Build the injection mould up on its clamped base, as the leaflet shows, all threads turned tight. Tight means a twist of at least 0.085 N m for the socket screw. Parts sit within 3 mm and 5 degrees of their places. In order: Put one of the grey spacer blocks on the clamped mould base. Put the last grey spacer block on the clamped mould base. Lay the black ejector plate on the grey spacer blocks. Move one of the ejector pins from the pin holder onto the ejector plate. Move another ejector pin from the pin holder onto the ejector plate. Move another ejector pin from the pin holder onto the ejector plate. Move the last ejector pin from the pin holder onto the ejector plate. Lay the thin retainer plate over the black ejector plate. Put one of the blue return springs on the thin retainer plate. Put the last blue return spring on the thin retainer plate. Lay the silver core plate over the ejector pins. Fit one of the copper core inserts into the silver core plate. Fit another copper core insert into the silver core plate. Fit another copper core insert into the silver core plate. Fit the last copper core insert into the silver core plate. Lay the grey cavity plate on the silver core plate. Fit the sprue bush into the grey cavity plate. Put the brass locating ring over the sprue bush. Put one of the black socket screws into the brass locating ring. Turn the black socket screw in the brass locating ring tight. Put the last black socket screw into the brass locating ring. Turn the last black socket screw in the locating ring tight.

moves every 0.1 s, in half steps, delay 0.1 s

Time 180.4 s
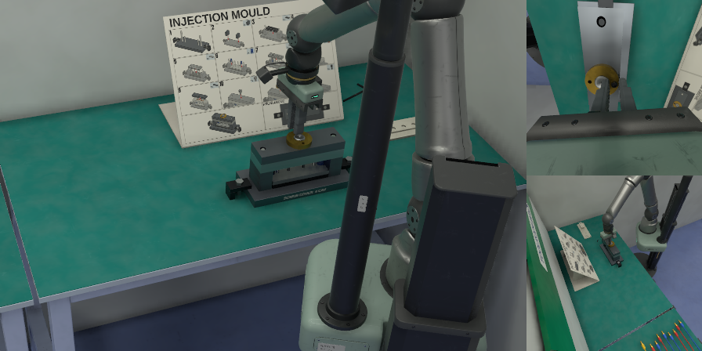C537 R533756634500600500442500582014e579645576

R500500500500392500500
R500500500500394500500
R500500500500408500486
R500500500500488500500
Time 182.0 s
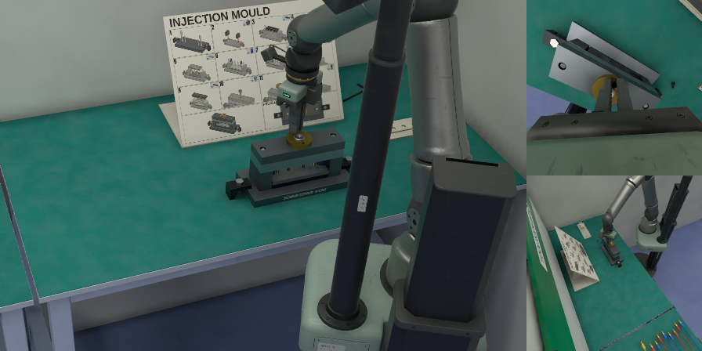C537 R534756634500600500563500578008e575645573

R500500500500618500500
R500500500500618500500
R500500500500618500500
R500500500500620500500
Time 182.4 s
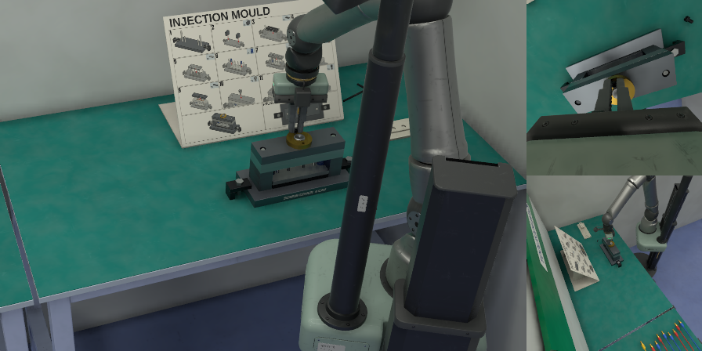C537 R534756634500600500600500500008e572645572

R500500500500620500500e481500486
R500500500500618500500
R500500500502618500500
R500500500502618500500
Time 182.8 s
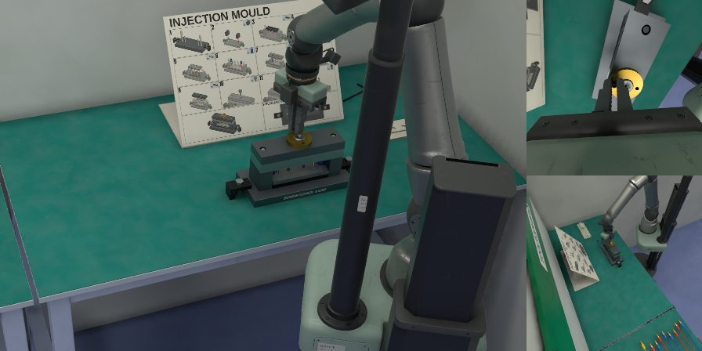C537 R534756634500600500561500421008e569645569

R500500500500618500500
R500500500500618500500
R500500500500618500500
R500500500500618500500
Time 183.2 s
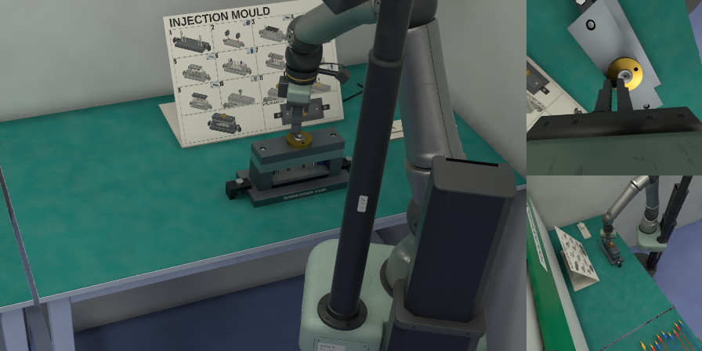C537 R534756634500600500477500403008e565646568

R500500500500610500500
R500500500502570500500
hold
hold
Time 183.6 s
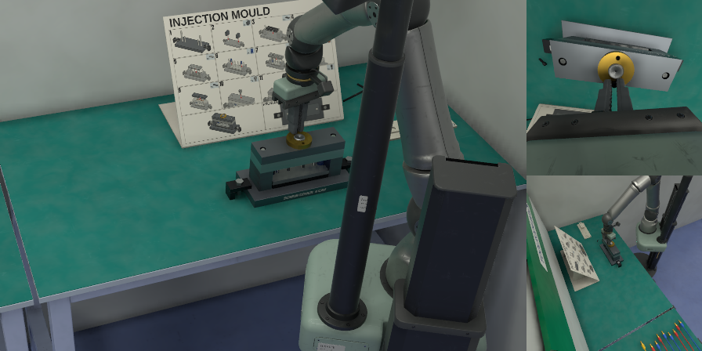C537 R534756634500600500417500444008e563646566

R500500500500500500500
R500500500500492500510
R500498500500450500508
R500498500500406500500
